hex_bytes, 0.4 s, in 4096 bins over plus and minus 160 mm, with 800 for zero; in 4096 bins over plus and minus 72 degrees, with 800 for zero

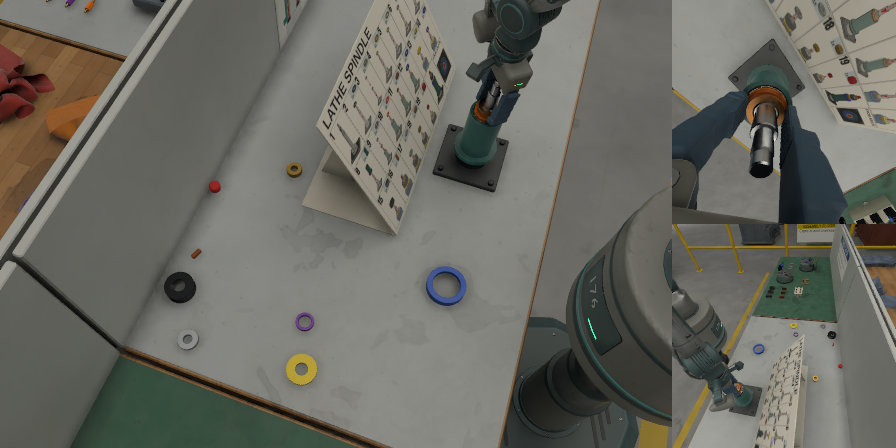R 301 929 765, -3 99 10, -29 -11 95, 44. Base. Camera 1116, 0 89 46, 100 -1 0

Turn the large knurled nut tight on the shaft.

80A81E7FC7FA7FF80164C800800800
